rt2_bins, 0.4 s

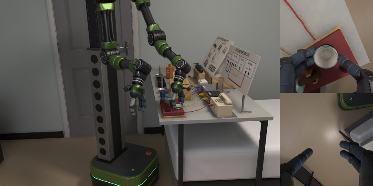R 395 -448 110, 0 0 -100, 4 100 0, 59, tips 0 -39 145, 12 37 146, -12 37 147. L 514 -157 60, 0 0 -100, -14 -99 0, 47, tips 0 32 145, 12 -31 147, -12 -32 147. Base. Camera 1064 -1633 654, -46 83 -31, 88 47 -4

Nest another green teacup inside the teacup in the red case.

0 128 128 128 128 128 128 135 128 128 128 128 128 128 128 128 128 128 128 128 128 128 128 140 128 134 128 128 122 128 128 123 128 128 128 128
